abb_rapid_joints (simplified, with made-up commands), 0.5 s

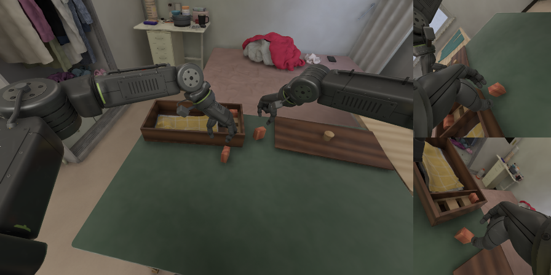R joints 104 43 -108 92 84 -47 27, 611 -151 100, 0 0 -100, 89 46 0, 22, tips 13 15 104, 13 63 105, 6 37 63, -8 34 55, -18 33 50. L joints 95 28 -95 88 118 -59 -43, 505 0 101, -1 1 -100, 10 100 1, 35, tips 13 -16 105, 20 -63 105, 6 -63 106, -8 -34 56, -17 -33 50. Torso joints 569. Base. Camera 135 7 480, 69 6 -72, 9 -100 0
T_ROB_R: MoveAbsJ [104.0,42.6,-108.2,92.1,83.7,-46.9,27.3], v10, fine, tool0;
T_ROB_R: g_MoveTo 21.6;
T_ROB_R: Set_thumb [12.8,15.5,104.1];
T_ROB_R: Set_index [12.8,62.9,105.4];
T_ROB_R: Set_middle [5.6,36.6,62.8];
T_ROB_R: Set_ring [-8.0,33.8,55.3];
T_ROB_R: Set_little [-18.1,32.8,50.1];
T_ROB_L: MoveAbsJ [94.8,28.3,-94.7,88.3,118.3,-59.4,-42.7], v10, fine, tool0;
T_ROB_L: g_MoveTo 34.5;
T_ROB_L: Set_thumb [12.6,-15.7,104.7];
T_ROB_L: Set_index [20.0,-63.0,105.5];
T_ROB_L: Set_middle [5.6,-62.7,105.6];
T_ROB_L: Set_ring [-8.0,-33.6,55.6];
T_ROB_L: Set_little [-17.5,-32.8,49.9];
Set_torso [568.5];
Set_base [0.0,0.0,0.0];

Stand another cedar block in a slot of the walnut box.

T_ROB_R: MoveAbsJ [104.0,42.7,-108.2,92.1,83.8,-46.9,27.2], v10, fine, tool0;
T_ROB_R: g_MoveTo 22.3;
T_ROB_R: Set_thumb [13.0,15.3,104.1];
T_ROB_R: Set_index [12.8,63.3,105.4];
T_ROB_R: Set_middle [5.6,36.6,62.9];
T_ROB_R: Set_ring [-8.0,33.8,54.9];
T_ROB_R: Set_little [-18.0,32.8,50.2];
T_ROB_L: MoveAbsJ [93.8,23.4,-93.7,84.3,122.0,-63.3,-52.5], v60, fine, tool0;
T_ROB_L: g_MoveTo 34.6;
T_ROB_L: Set_thumb [12.7,-15.3,104.6];
T_ROB_L: Set_index [20.0,-62.4,105.5];
T_ROB_L: Set_middle [5.6,-62.8,105.5];
T_ROB_L: Set_ring [-8.0,-33.7,56.0];
T_ROB_L: Set_little [-17.3,-32.9,50.0];
Set_base [-0.2,-0.1,0.0];
